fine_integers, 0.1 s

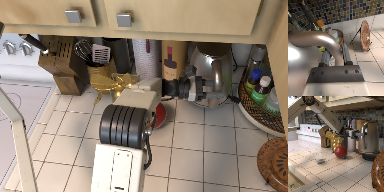R 637 228 1161, 76 -65 -2, -65 -76 -7, 31. Camera 195 -68 1740, 33 55 -77, 81 -58 -7
63661,22848,116079,18364,-7514,18410,3079

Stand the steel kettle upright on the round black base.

63672,23039,116276,18142,-8280,18617,1751
